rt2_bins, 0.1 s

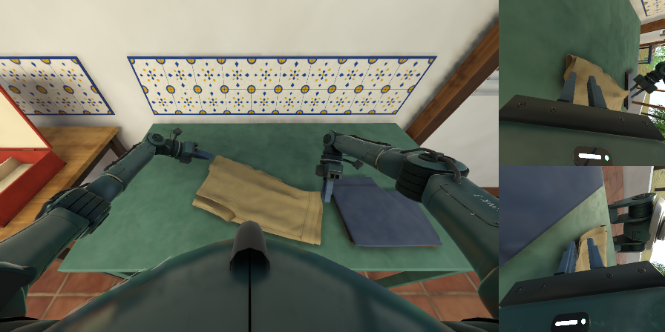R 428 -271 855, -74 15 -65, -64 13 76, 21. L 626 178 864, 29 -74 -60, -32 -67 67, 22. Base. Head 0 48. Camera 108 0 1380, 67 0 -74, 0 -100 0

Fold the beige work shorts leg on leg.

0 128 126 132 126 123 128 199 126 131 133 130 126 126 204 128 128 128 128 128
